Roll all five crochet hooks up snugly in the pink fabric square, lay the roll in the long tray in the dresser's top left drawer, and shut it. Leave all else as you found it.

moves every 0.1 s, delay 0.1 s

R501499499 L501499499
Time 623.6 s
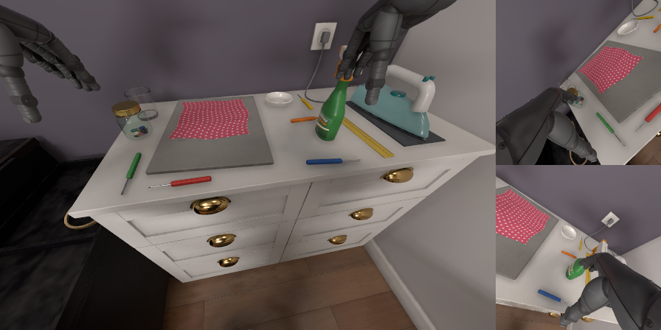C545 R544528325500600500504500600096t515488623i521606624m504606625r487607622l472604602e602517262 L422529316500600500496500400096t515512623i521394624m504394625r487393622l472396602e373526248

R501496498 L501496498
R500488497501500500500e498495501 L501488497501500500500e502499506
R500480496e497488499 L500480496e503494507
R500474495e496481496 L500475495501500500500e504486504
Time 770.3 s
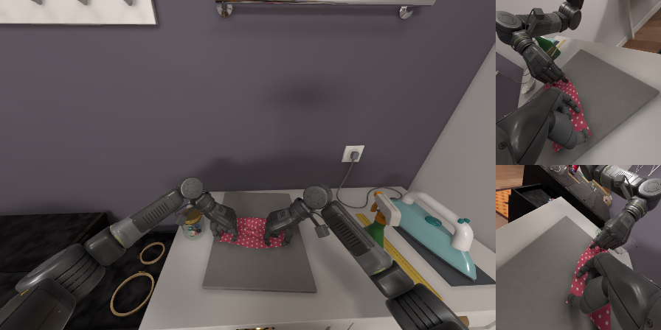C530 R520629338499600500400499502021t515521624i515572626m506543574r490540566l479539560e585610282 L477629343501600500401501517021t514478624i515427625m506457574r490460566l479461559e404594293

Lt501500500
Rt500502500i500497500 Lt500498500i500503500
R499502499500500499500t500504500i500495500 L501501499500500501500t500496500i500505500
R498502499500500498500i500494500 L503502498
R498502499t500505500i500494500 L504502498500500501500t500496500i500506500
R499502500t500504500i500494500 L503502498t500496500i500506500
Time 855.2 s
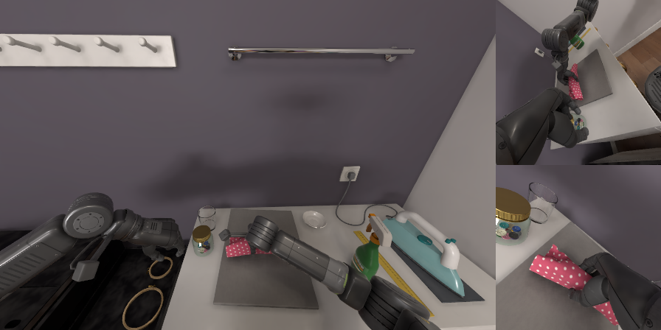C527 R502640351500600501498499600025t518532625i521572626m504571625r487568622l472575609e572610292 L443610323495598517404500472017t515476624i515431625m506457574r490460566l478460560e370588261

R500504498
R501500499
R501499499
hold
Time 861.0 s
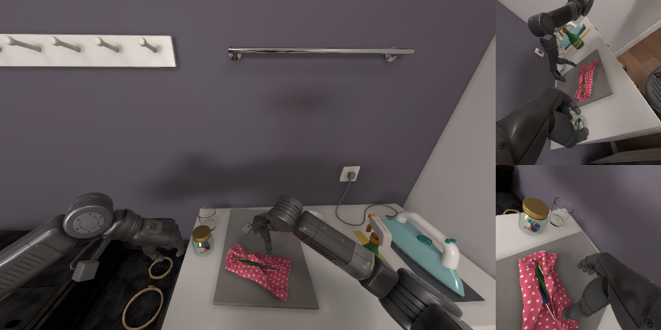C527 R510627350504600495460507591084t515497625i521596626m504596625r487597621l472597606e582603292 L443610323495598517404500472017t515476624i515431625m506457574r490460566l478460560e369588261

R514490497498483499500
R514491496498482499500
R513491496497483499500
R513491497497484499500
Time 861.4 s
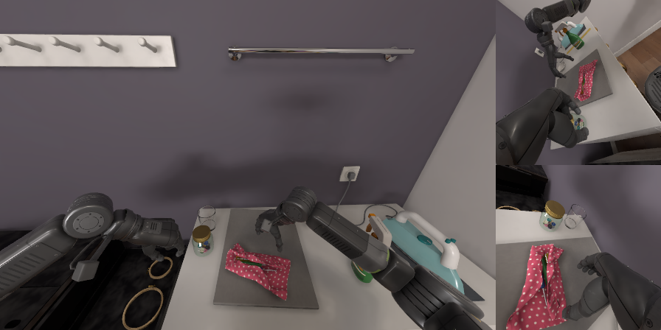C527 R516624348507599492437511577084t515497625i521596626m504596625r487597621l472597606e588599292 L443610323495599517404500472017t515476624i515431625m506457574r490460566l478460560e369588261

R510492497498487499500
R507495497499491499500
R504497498
R502498499500499500500
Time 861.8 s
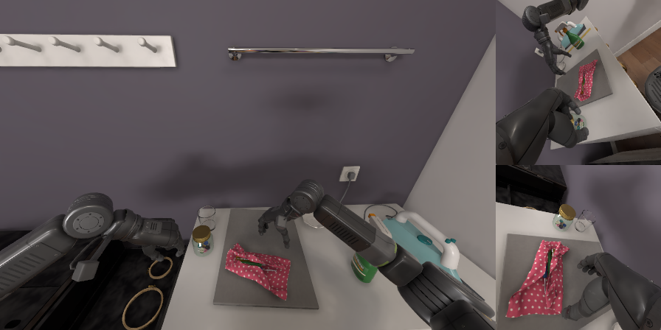C527 R519621347510599491426514565084t515497625i521596626m504596625r487597621l472597606e590597292 L443610323495599517404500472017t515476624i515431625m506457574r490460566l478460560e369588261

hold
R501499499
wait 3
R501500499
hold
hold
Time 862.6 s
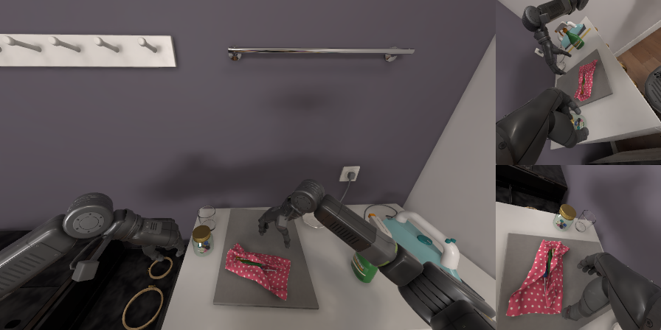C527 R519621347510599491425514565084t515497625i521596626m504596625r487597621l472597606e591596292 L443610323495598517404500472017t515476624i515431625m506457574r490460566l478460560e369588261

hold
L513504505498503500500t500495500i500504500
L526511511497505500500
L536516515496507500500t500495500i500504500
L540518518496507500500t500496500i500504500
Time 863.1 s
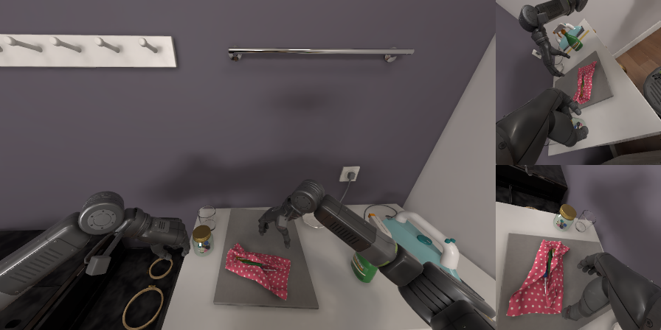C527 R519621347510599491425514565084t515497625i521596626m504596625r487597621l472597606e591597292 L448612326496599514403500475012t515472624i515434625m506457574r490460566l478460560e374593267

L543519519496506499500t500496500i500504500
L543519518497506499500t500499500i500502500
L541519517497506500500t500496499i501504499m500500499r500500499l501500499
L541520517497506500500t499499500i500502500m500499500r500501500l501500500
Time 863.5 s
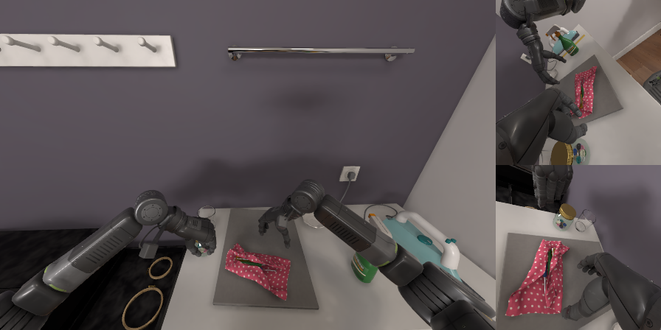C527 R519621347510599491425514565084t515497625i521596626m504596625r487597621l472597606e591596291 L465621333498600508401499485006t515468624i515438625m506457574r490460566l478460560e389601281

R501499498 L541521518497506499500t500497499i500503499r500500499
L539521517497506499500t501493498i501507498m500500498r500500498l500500498
L530518513497505499500t500499500i500501500m500500501r500499500l500501500
L521516509498504499500t500497499i500503499m500500499r500500499l500500499
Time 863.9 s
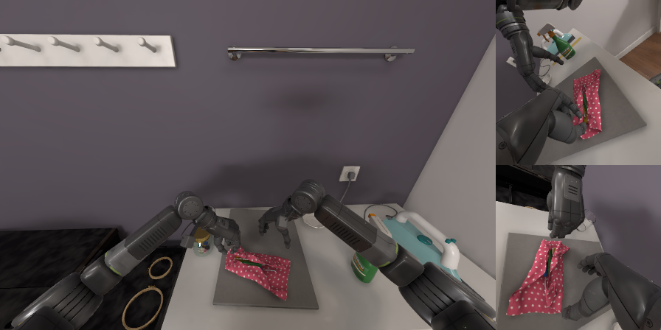C527 R519621347510599491425514565084t515497625i521596626m504596625r487597621l472597606e591597291 L482630341499600502400499494000t515464623i516442624m506456573r490460565l479460559e405605292

L510515504499503499500t500493498i501507498m500500497r500500497l500500498
L503516500500501500500t500501501i500498501m500500501r500500501l500500501
L499516496t500499500i500501500m500501500r500500501l501500500
L498515493t500507502i499494502m500500502r500500502l500500502
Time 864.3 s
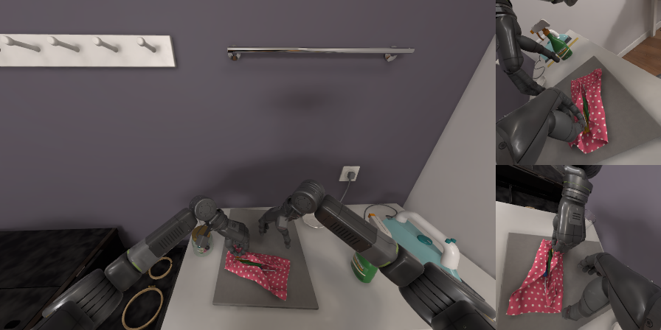C527 R519621347510599491425513565084t515497625i521596626m504596625r487597621l472597606e591597291 L488638344500600500400500499000t516460622i517446623m506456572r490460563l478461558e411607293

L497510486m500500501r500500501l500500501
L496504480
L495502477
L495503477i500499500
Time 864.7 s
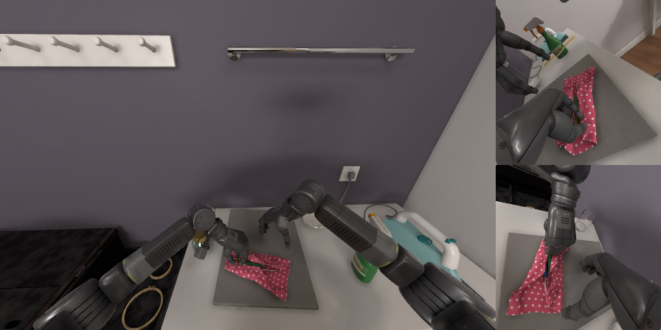C527 R519621347510599491425513565084t515497625i521596626m504596625r487597621l472597606e591597291 L487643339500600500400500498003t515466624i516441625m506457574r490460566l478461559e408610289

L496506478
L496508480
L497507481
L496504482
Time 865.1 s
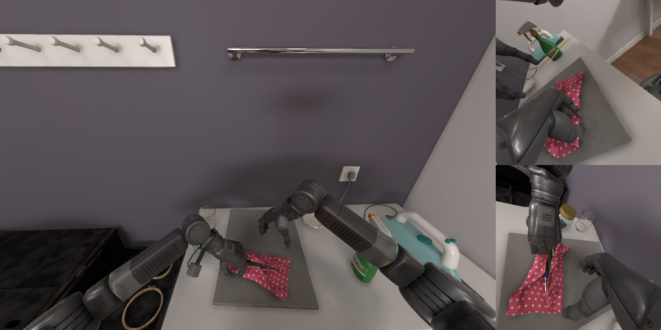C527 R519621347510599491425513565084t515497625i521596626m504596625r487597621l472597606e591597291 L485645330500600500400500498004t515467624i516440625m506457574r490460566l478461559e403613284

L497497483
L497490486
L498484490
L499482494
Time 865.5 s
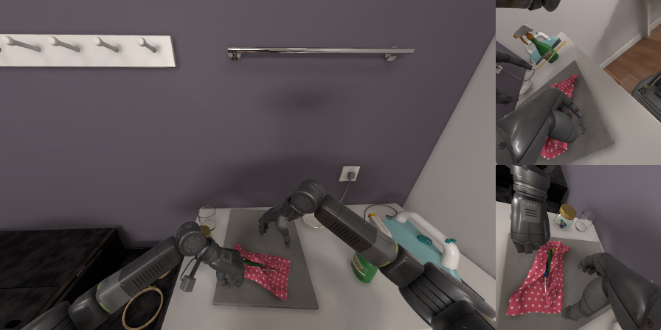C527 R519621347510599491425513565084t515497625i521596626m504596625r487597621l472597606e591597291 L484646323500600500400500498004t515467624i516440625m506457574r490460566l478461559e400614281

L500487497
hold
hold
hold
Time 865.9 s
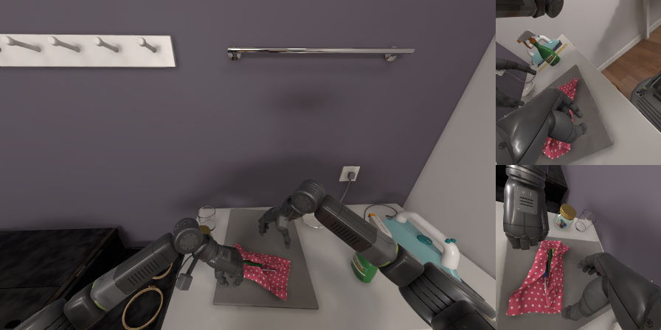C527 R519621347510599491425513565084t515497625i521596626m504596625r487597621l472597606e591597291 L484640321500600500400500498004t515467624i516440625m506457574r490460566l478461559e399612281

L499491509500496500500t499495500i500504500
L499484520500490500500
L500485529500486500500t500495500i501504500
L501490535500484499500t500495500i500505500
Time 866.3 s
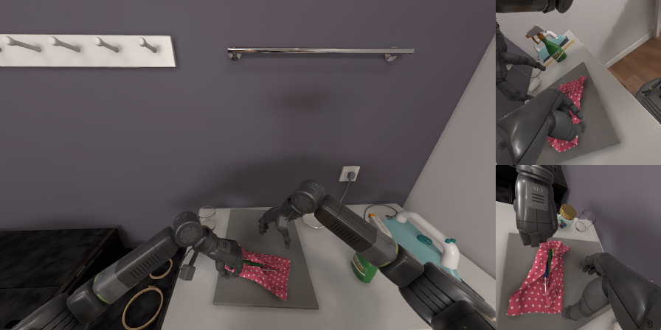C527 R519621347510599491425513565084t515497625i521596626m504596625r487597621l472597606e591597291 L483636327500600500401500489000t515463624i516443625m506457574r490460566l478461559e400611283

L502495539500483499500t500495500i500504500
L502498539500482500500i500504500
L503502537501483500500t501495498i501506498
L503505534501485500500t501489496i502511496m500500497r500500498l501500498
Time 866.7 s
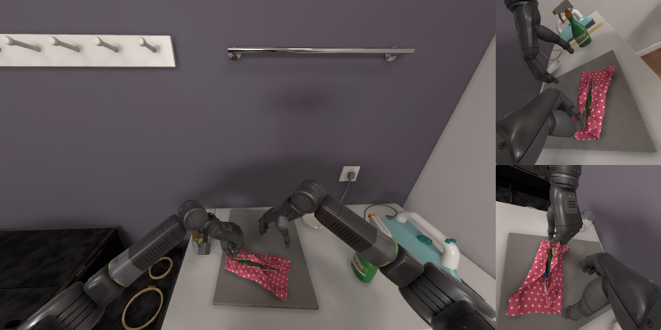C527 R519621347510599491425513565084t515497625i521596626m504596625r487597621l472597606e591597291 L484635344501600499407500464000t515459625i516447626m506457574r490460566l478461559e405609288

L503510528501488501500r500500497
L503513523501490501500t501495499i501505499m500500497r500500497l501500497
L502514519501492500500t501495499m500500497r500500497
L502512516501494500500t501496499i501505499m500500497l500500498
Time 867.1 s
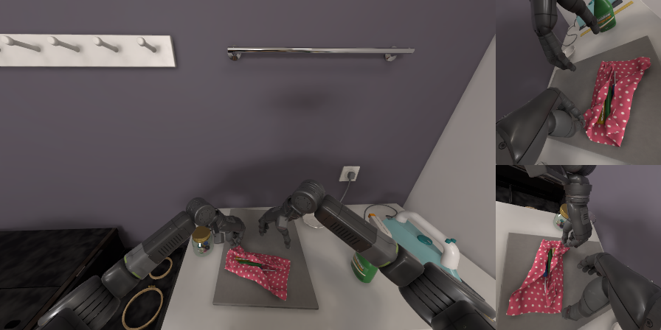C527 R519621347510599491425513565084t515497625i521596626m504596625r487597621l472597606e591597291 L485640356500600499414500449000t515458624i517447626m506456571r490460563l479461557e411609291

L501508509500496500500r500499498l500499499
Lt500495498
Lt500495498i500503499r500499500
L500498498501500500500t500495498m500500501
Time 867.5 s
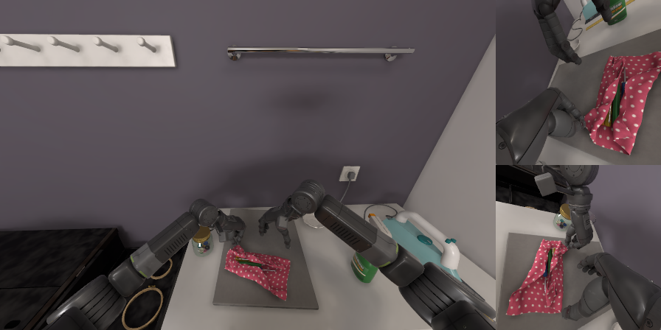C527 R519621347510599491425513565084t515497625i521596626m504596625r487597621l472597606e591597291 L486643360500600499417500444000t515460625i517449626m506456568r490459561l479460555e413610292

hold
L500499499
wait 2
Li501502499
Lt501495498
Lt500497499i500501500
Lt500497499i500499500m500500502r500500502l500501502
Lt500496499i500499500
L500500499t501494498i501502499m500500501r500500501l500500501
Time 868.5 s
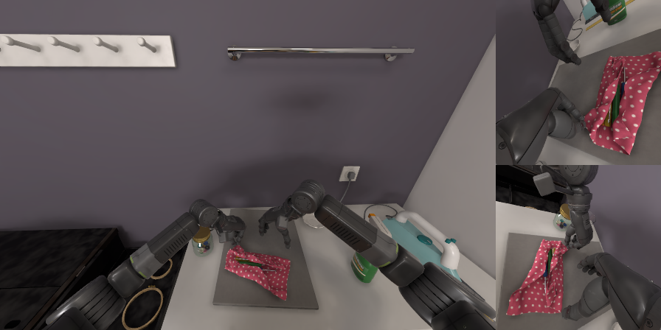C527 R519621347510599491425513565084t515497625i521596626m504596625r487597621l472597606e591597291 L486643359500600500417500444000t515461625i517449625m506457570r490459562l479461556e413610292

L500505499t500496499i500499500
L500510499t500497499m500500501r500500501
L500510499l500500501
L500508499t501488496i501507497m500500499r499500500l501500500
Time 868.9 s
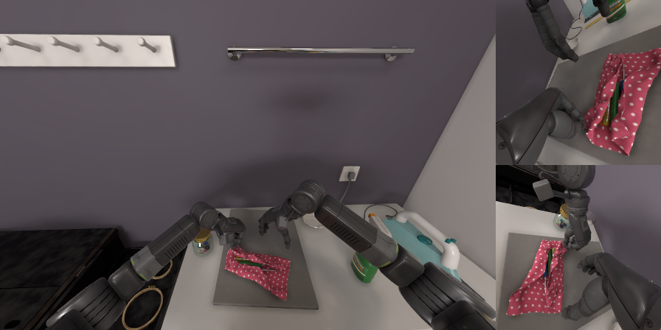C527 R519621347510599491425513565084t515497625i521596626m504596625r487597621l472597606e591597291 L486646360500600500417500444000t515461625i518450625m506457571r490459563l479460557e413611291

L500506499t501482494i502513495m500500497r499500497l500500498
L500505499t502482494i502512495l501500498
Lt502482494m500500497r500500497l501499498
Li499512494m500500497r500499497l501499498
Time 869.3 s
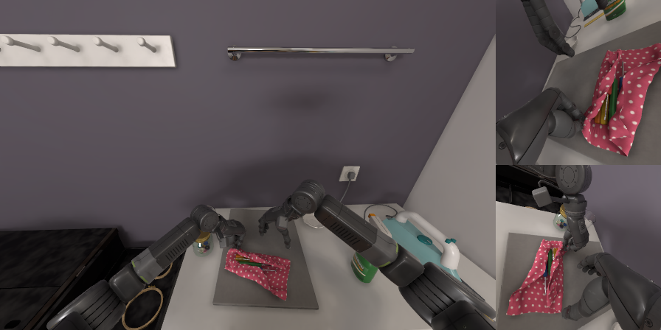C527 R519621347510599491425513565084t515497625i521596626m504596625r487597621l472597606e591597291 L486648360500600500417500444000t514459624i520451625m506456569r490459561l479460556e414612291

Li498513494m500500497l500500498
Li499514494m500500497r500499497l500500498
Lt504484495i502515494l500500498
Lm500499498r500499498l500499498
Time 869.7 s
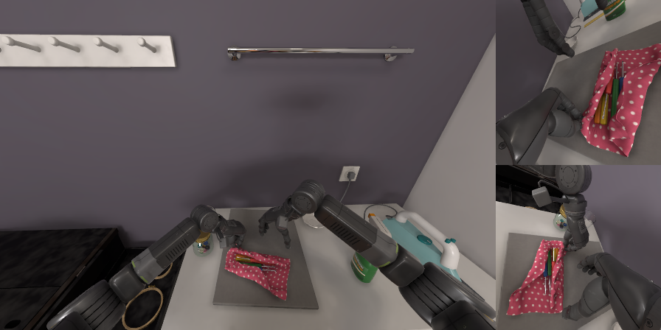C527 R519621347510599491425513565084t515497625i521596626m504596625r487597621l472597606e591597291 L486648360500600500417500444000t512458624i517450625m506456565r490458558l478460553e414612291

hold
Lm500499499r500499499l500499499
hold
L500500500
L499500504
L498500510
L498500514t504483494
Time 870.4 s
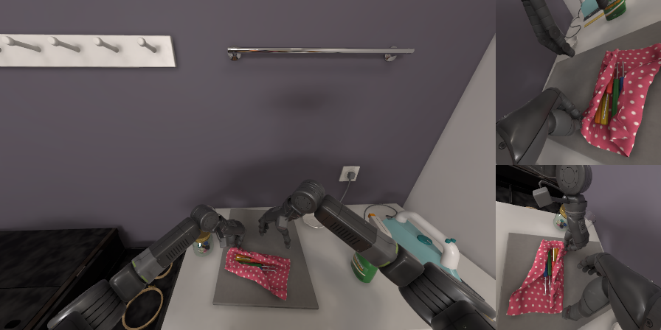C527 R519621347510599491425513565084t515497625i521596626m504596625r487597621l472597606e591597291 L486648360500600500417500445000t512458625i517450625m506455563r490457556l478458551e414612291

L498500515
L498500514
L498500514
L498500514
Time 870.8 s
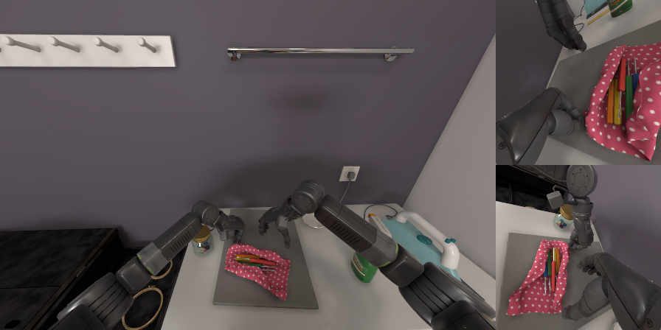C527 R519621347510599491425513565084t515497625i521596626m504596625r487597621l472597606e590597291 L485648366500600500417500445000t512457625i517450625m506455563r490457556l478458551e417610294

L497500515
L497500514
L498500513
L498500509
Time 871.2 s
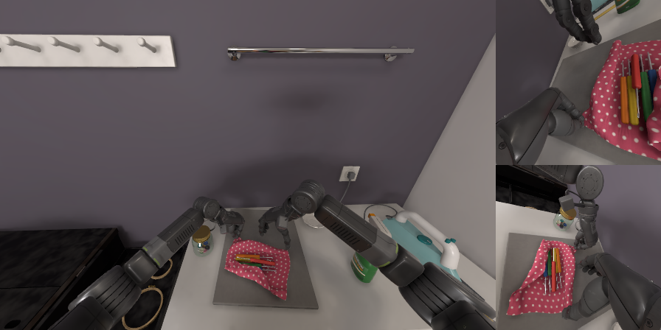C527 R519621347510599491425513565084t515497625i521596626m504596625r487597621l472597606e590597291 L484648373500600500417500445000t512457625i517450625m506455563r490457556l478458551e421608297

hold
hold
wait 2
Rt500498500i499502500m500489498r500496500l500499500
Rt500495499i497505499m501468488r500476496l502485504
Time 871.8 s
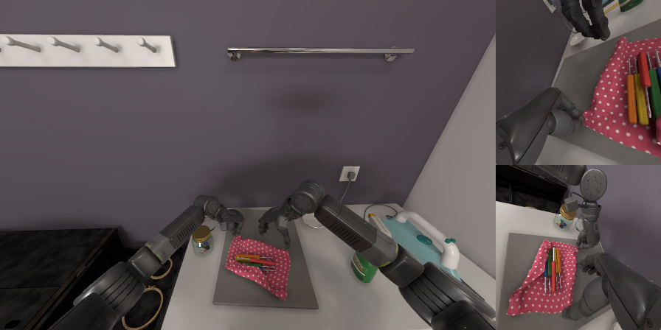C527 R519621347510599491425513565084t515497625i521596626m504596625r487597621l472597606e591597291 L484648375500600500417500445000t512457625i517450625m506455563r490457556l478458551e422607298

Rt500493499i495507498m502453466r501452477l505457497
Rt500493499i495507498m502464458r503452453l507444473
Ri497504499m502482465r503472452l504462455
Rl502486462
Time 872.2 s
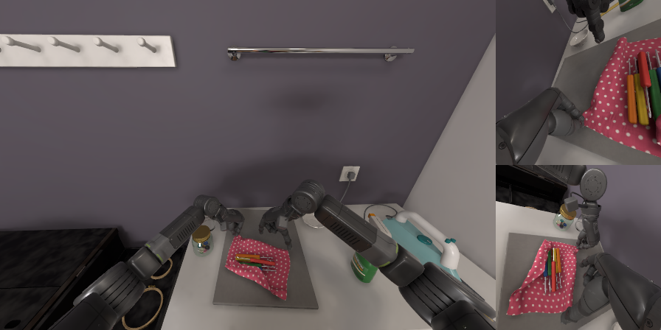C527 R519621347510599491425513565072t515490624i516604624m505548592r489548596l477551601e591597291 L484648375500600500417500445000t512457625i517450625m506455563r490457556l478458551e422607298

Rm500498493l500500483
Rl500501493
R501500503500498500500t500508501i500496501m500500499r500500499l501501495
R503501512500494500500t500514501i500491501
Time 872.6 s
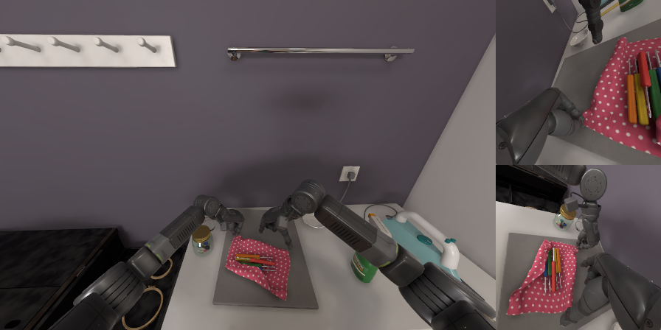C527 R519621347510599491425513565071t515488623i515605624m506543575r490540567l478538563e591597291 L484648375500600500417500445000t512457625i517450625m506455563r490457556l478458551e422607298

R505503522500490500500t500515501i500488501
R507504528499487500500t500512500i500487500
R508506530500486500500t500512500i500487500
R509506531501485500500t500507500i500488500
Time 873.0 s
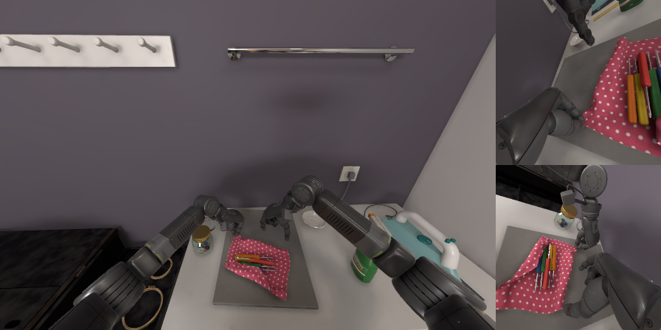C527 R521623354511599492419514557051t515503624i515594625m506543574r490540566l479539559e587595294 L484648375500600500417500444000t512457625i517450625m506455563r490457556l478458551e422607298

R509509529500485500500t500506500i500494500
R509512526501486501500t500501500
R509516522501486501500t500506500i500495500m500500499r500500499
R510518520501486501500t500501500i500498500m500501500r500501500
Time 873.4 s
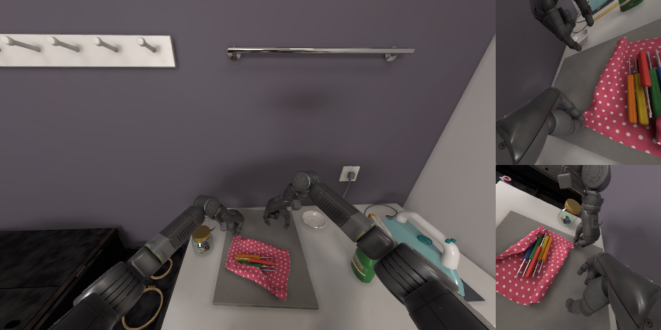C527 R525627368512599494407513535034t515513624i515581625m506543574r490540566l479539559e579591299 L484648375500600500417500445000t512457625i517450625m506455563r490457556l478458551e422607298

R509518517501487501500t500503500i500495500m500500499
R507515513501490501500t500499500i500501500m500500501
R504510509501493501500
R502504504
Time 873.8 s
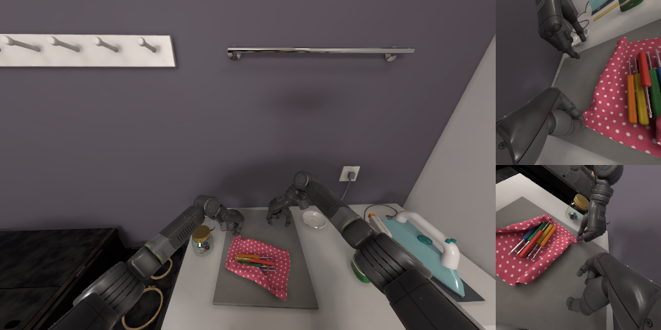C527 R529634375511599497403512519030t515515624i515577625m506544574r490541566l479539559e569587303 L484648375500600500417500445000t512457625i517450625m506455563r490457556l478458551e422607298

hold
Rr500499500
hold
hold
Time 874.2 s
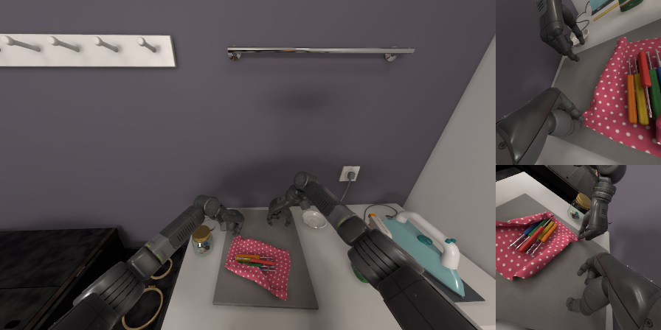C527 R530636377510599498402511515032t515514624i515579625m506544575r490540566l479539559e567586304 L484648375500600500417500445000t512457625i517450625m506455563r490457556l478458551e422607298

hold
R499498499
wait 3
R500498496500505500500t500504500i500496500
R500498492500510500500t500505500m500500499
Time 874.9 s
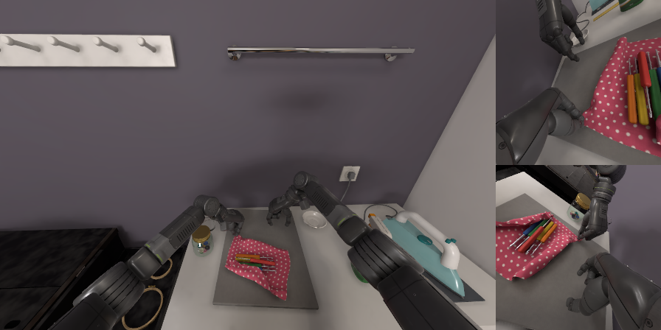C527 R529636377511599498402511515032t515514624i515579625m506544575r490540566l479539559e567586304 L484648375500600500417500444000t512457625i517450625m506455563r490457556l478458551e422607298

R502498490500515499500t500502500i500499500
R502497489500517499500t500503500i500497500
R501496488500518500500t500501500i500499500e524509489
R500497488500518500500t500500499
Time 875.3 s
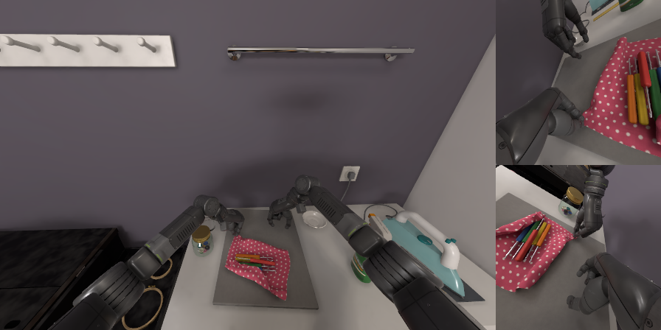C527 R530636374511599496407512534026t515518625i515576625m506544574r490540566l479539559e576592299 L484648375500600500417500444000t512457625i517450625m506455563r490457556l478458551e422607298

R501497488499518500500t500499500
R501497488499518499500
R501496488500518499500
R500497488500518500500
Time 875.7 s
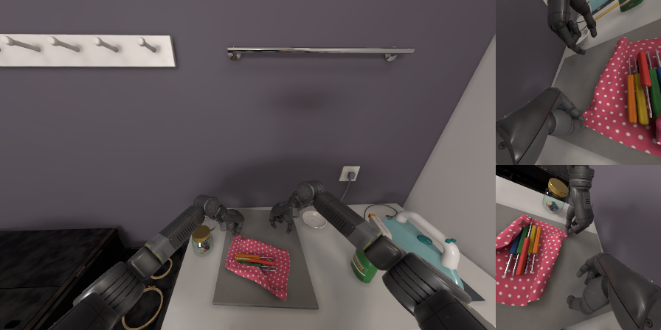C527 R530635369510599492420513558026t515518624i515575625m506544574r490540566l479539559e585595295 L484648375500600500417500444000t512457625i517450625m506455563r490457556l478458551e422607298

R501497489499519500500
R501498489499519499500
R501499490499518499500
R500501490498518500500
